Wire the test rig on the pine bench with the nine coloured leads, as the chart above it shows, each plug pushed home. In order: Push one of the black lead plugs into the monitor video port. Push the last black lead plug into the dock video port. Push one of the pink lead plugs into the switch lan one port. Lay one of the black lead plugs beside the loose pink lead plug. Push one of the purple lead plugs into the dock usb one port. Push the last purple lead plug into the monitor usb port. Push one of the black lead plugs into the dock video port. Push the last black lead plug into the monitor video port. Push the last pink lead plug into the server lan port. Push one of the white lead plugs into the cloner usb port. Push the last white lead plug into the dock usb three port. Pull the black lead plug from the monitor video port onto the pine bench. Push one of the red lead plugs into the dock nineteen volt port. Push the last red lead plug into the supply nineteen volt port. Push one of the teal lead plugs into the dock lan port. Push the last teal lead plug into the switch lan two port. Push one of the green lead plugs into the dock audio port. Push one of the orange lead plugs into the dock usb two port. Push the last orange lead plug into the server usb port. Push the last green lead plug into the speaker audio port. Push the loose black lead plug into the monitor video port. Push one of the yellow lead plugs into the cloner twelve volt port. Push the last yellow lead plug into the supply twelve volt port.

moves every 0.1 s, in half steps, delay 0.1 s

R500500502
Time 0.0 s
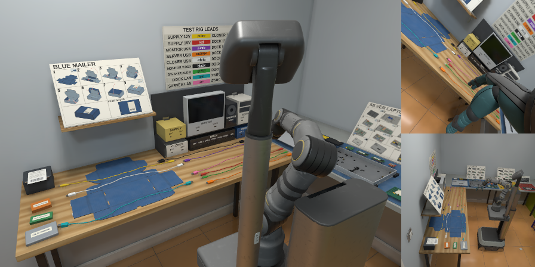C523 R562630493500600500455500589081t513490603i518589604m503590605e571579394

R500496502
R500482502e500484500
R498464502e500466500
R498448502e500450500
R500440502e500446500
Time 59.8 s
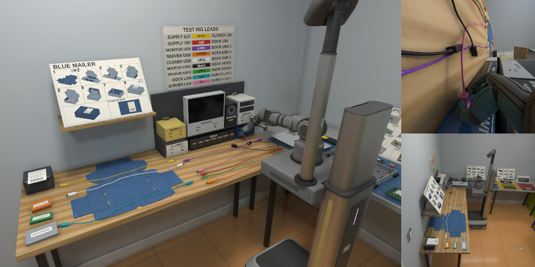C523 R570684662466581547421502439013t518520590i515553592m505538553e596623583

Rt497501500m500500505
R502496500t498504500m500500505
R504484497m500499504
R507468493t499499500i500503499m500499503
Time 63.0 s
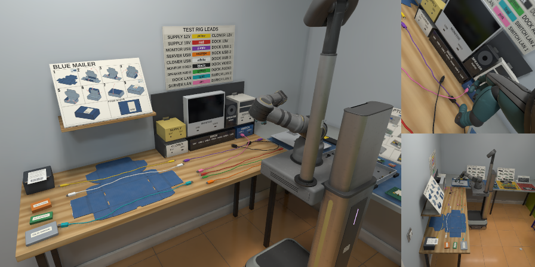C523 R587642610500600504442496581018t514518590i514561591m505537562e566592519

R467500506491540518500
R455500522494540521500
R442502541496540525500e493516497
R436504554500538524500
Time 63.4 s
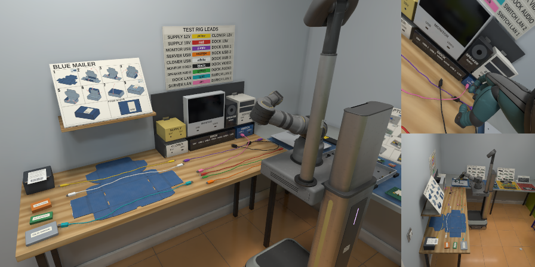C523 R580642611489599500464496593018t514518590i514561591m505537562e566594516

R437512556500538524500
R442522553501540526500
R451534543501540526500
R460546536501540526500e492526503
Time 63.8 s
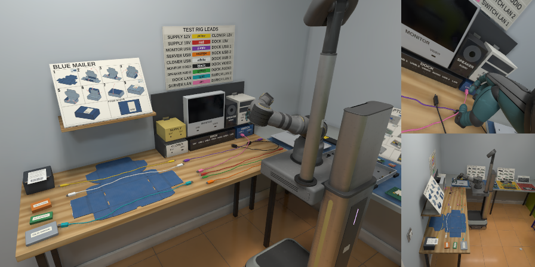C523 R568645620475597504488493599018t514518590i514561591m505537562e565596518

R468560526501538526500e492532499
R477572518501540526500e496518499
R485584509501540526500e500500502
R491592504501540526500e501492508
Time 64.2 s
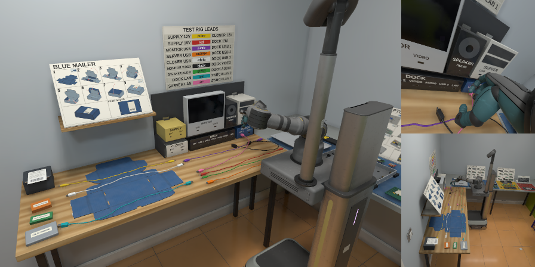C523 R562656625462592512513493599018t514518590i514561591m505537562e564599518

R496598499500538524500e498500513
R497598496500536522500e495512517
R499590494499530518500e493524516
R499578496499524516500e492528514
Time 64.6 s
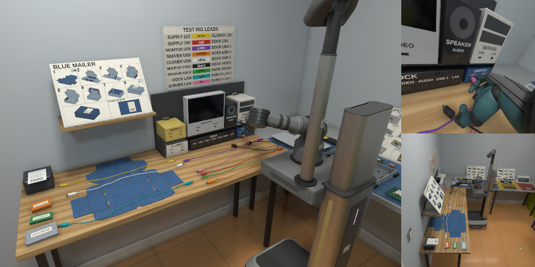C523 R561672625452585522536497593018t514518590i514561591m505537562e564601521

R502560498500516510500e494528511
R502544500499510508500e495522509
R502526500e497510509
Re499500508
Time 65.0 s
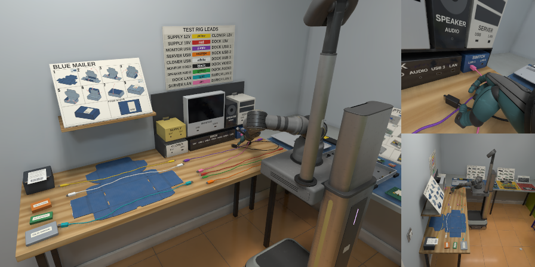C523 R561683624449582526546500589018t514518590i514561591m505537562e563605523

R500502502500500500500
R500500502
hold
hold
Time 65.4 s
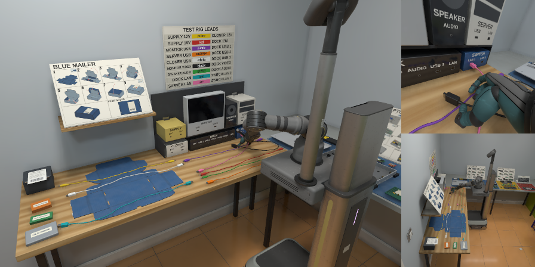C523 R560684624449582526546500589018t514518590i514561591m505537562e563605523

hold
R492502510500502500500
R479504520e503484526
R468508528e502486536
R468512528498502500500e502492534
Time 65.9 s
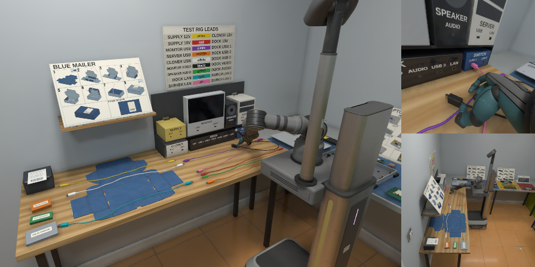C523 R558685627449582527547500588018t514518590i514561591m505537562e563603527

R477518520e500506520
R490522510
R499518506
R503510508
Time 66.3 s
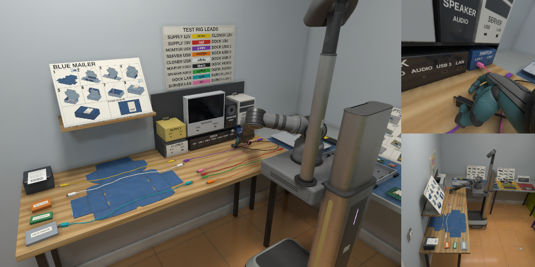C523 R555688629449582527547500588018t514518590i514561591m505537562e563605530

R506500509
R506496511
R508492511
R506494511
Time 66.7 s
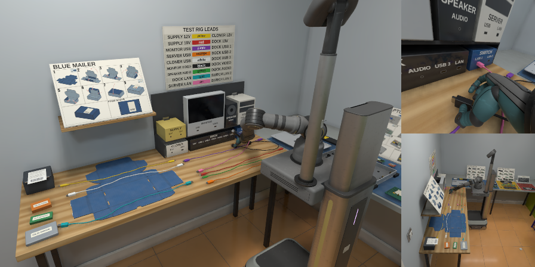C523 R555688631449582527547500588018t514518590i514561591m505537562e563605531

R508494511
R506494511
R506496513
R506498513
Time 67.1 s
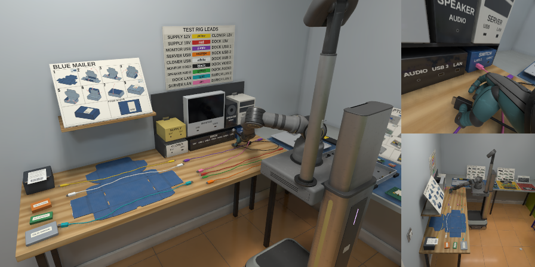C523 R556687633449582527547500588018t514518590i514561591m505537562e563604533

R508500513
R508500513
R506500511
R506496511
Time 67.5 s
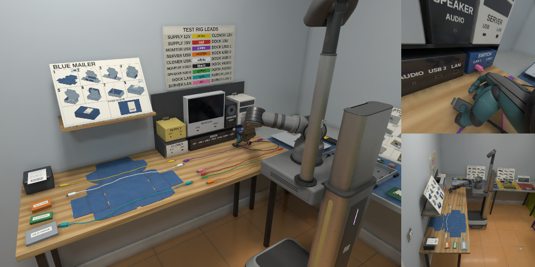C523 R557687635449582527547500588018t514518590i514561591m505537562e563604535

R509486503
R511476494
R517478479
R521488470
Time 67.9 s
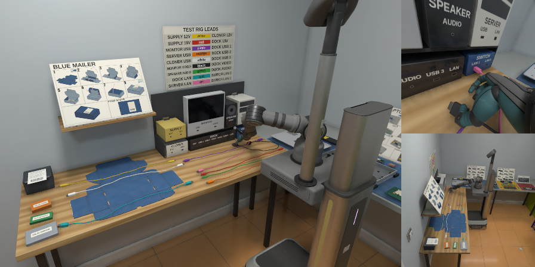C523 R559684634449582527547500588018t514518590i514561591m505537562e564601534

R523496468e496504464
R519500472
R513500481
hold
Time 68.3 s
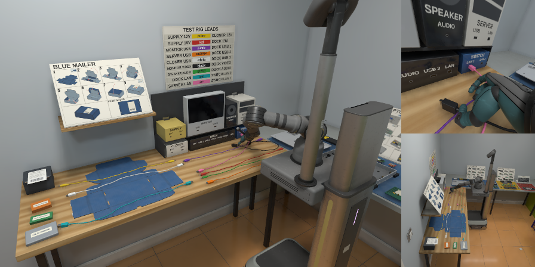C523 R562684629449582527547500588018t514518590i514561591m505537562e563602529

hold
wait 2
R487502504500502500500
R473506507
R461510511
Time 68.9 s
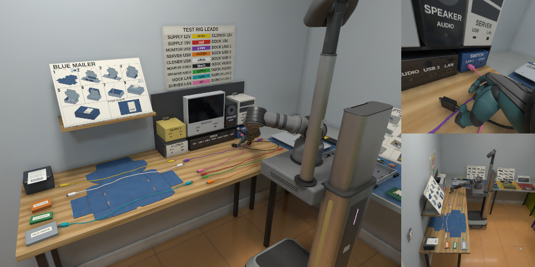C523 R561684629449582527548500588018t514518590i514561591m505537562e563602529

R461514511
R471520509
R485522505
R499518504
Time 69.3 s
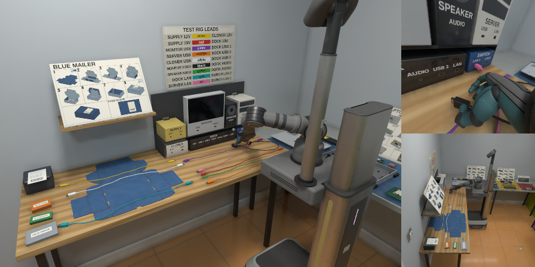C523 R555687630450582527548500588018t514518590i514561591m505537562e563604531

R505510507
R506502511
R506496511
R506494511
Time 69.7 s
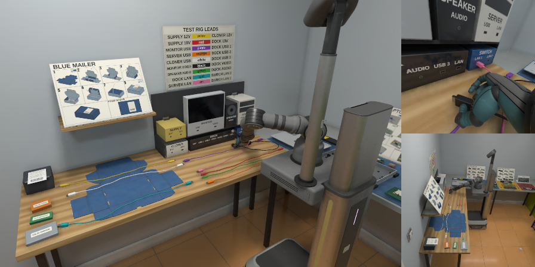C523 R555688632450582527548500588018t514518590i514561591m505537562e563605532

R506494511502500500500
R506494511
R506494511
R508496511
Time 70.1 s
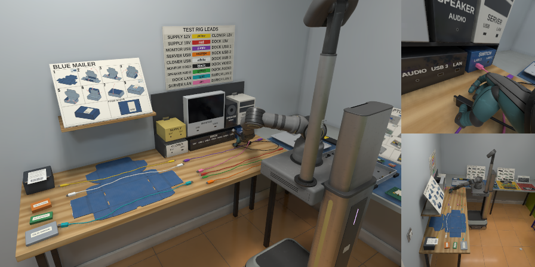C523 R556687633450582528548499588018t514518590i514561591m505537562e563605533

R508498513
R508500513
R506500513
R508500513
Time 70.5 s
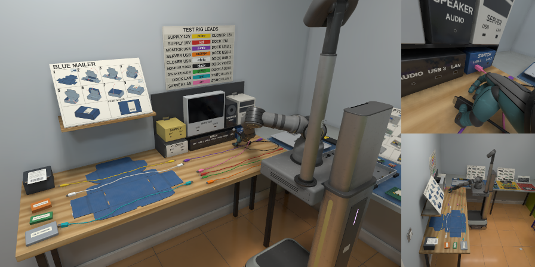C523 R557687635450582528548499588018t514518590i514561591m505537562e563605535

R508498511
R509488503
R509476492e503480491
R515478479e500480478
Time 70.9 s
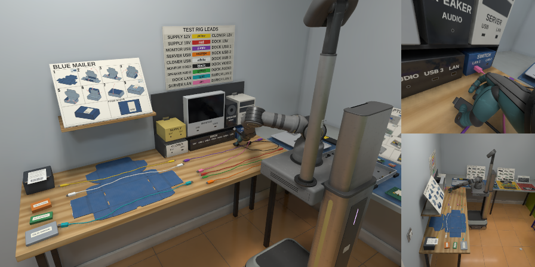C523 R559686637450582528548499588018t514518590i514561591m505537562e564603536

R521486470e496494468
R523496468e496500468
R519498472e497502472
R513500481e499502482
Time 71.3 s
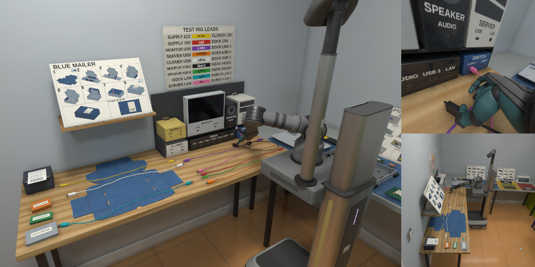C523 R562684631450582528548499588018t514518590i514561591m505537562e563602531

Re498504488
hold
hold
hold
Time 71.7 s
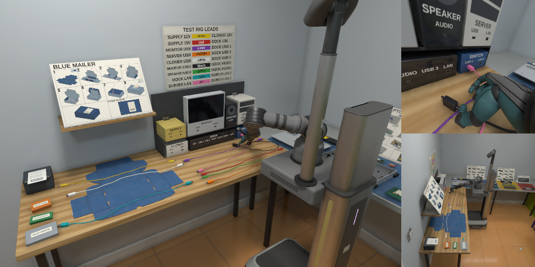C523 R563684630450582528548499588018t514518590i514561591m505537562e563603529

hold
R494504501498504500500t500501500
R484508503498508500500t500505499i500496499m500500499
R472512503498512500500t500502500i500498500m500500501
R466516504500514500500t500503499i500497499m500499500
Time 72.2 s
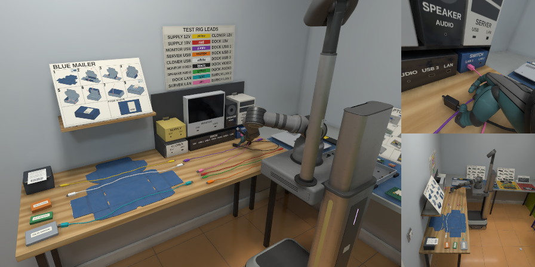C523 R561685630451582529551500586015t514521590i514559591m505537562e563602530

R470520503500512500500t501508498i501493498m500500498
R480522504500510500500t500499500i500499500m499500500
R491520504t500503499i500496499m500500499
R496516503t499495501i499504502m500500502
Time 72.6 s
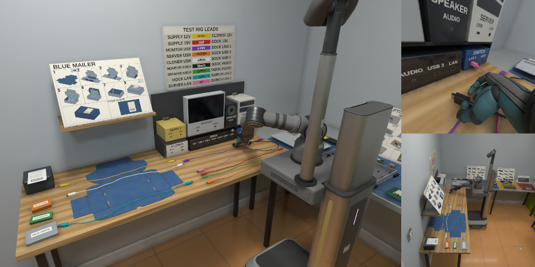C523 R557688630453582532557500582009t514524589i515555590m505537561e563604531

Rt500497501
Rm500500501
hold
Rt501504500i501495500
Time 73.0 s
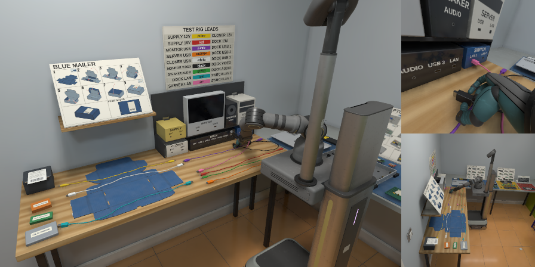C523 R556690631453582533557500582014t514521590i514558592m505536562e563605531

hold
Rt500504500
Rt500503500i500495500
Ri500495500
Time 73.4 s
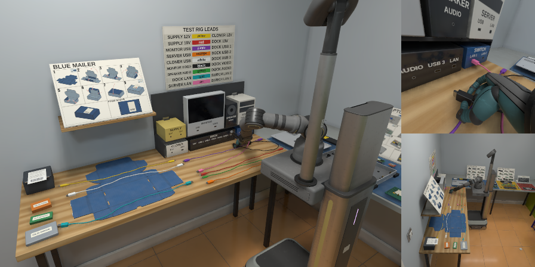C523 R556690631453582532557500582008t515525590i515554592m505536562e563605531

Ri500495500
Rt500502500i501495500
Rt500498500i501495500
Rt500501499i500497498
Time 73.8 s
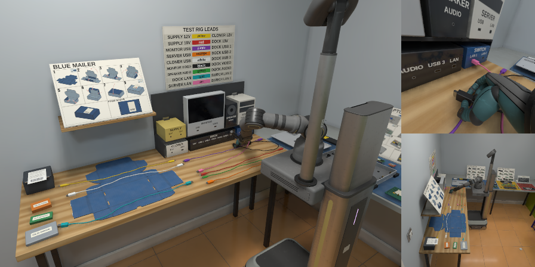C523 R556690631453582532557500582003t515526591i515548592m505536562e563605531

Rt501508496i502492495m500500498
Rt502516492i503488491m500500497
Rt502516492i503487491
R502492502i502487492m500500497
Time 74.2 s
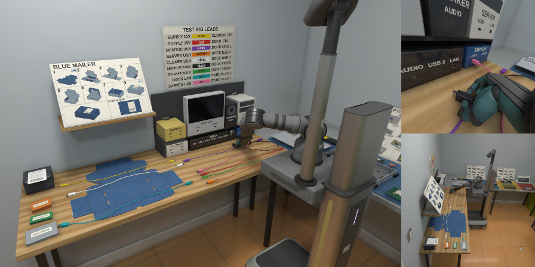C523 R556690630453582532557500582003t515527590i516547591m505536560e563605531

R506476501t501511495i502491495m500500497
R510456498t501508497i502493497
R513438496i501493496m500500497
R517426495500500502500
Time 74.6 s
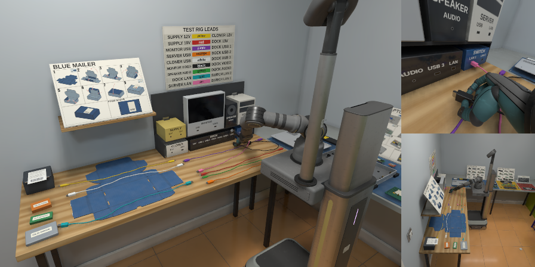C523 R557685630453582532557500582002t515527590i517547592m505537557e564599530

R523420494503498504500m500500498
R535412490503496508500e524436475
R550402485506494509500m500501498e531434466
R564390481506492511500e540426464
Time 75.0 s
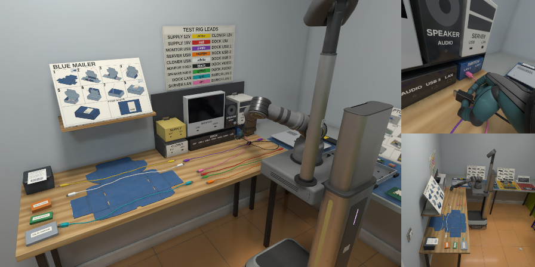C523 R561671629450580533556500583002t515527590i515547592m505537554e568587526

R569386478506490513500t501510496i502491495
R571384477509490515500t501511495i502489494
R571386477509490515500t501513493i502488492e572416469
R571386477509490515500t502514493i502486491e584418469
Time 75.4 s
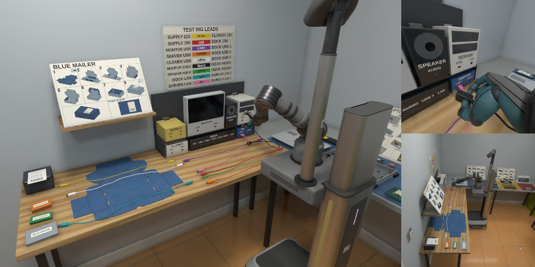C523 R573650624442574534551501586002t515527590i517547592m505538553e579572520

R571386479509490515500t502516491i501485489e596422467
R572384481509490517500e601432462
R572386483509488517500e586454456
R573384485507488517500e562476459
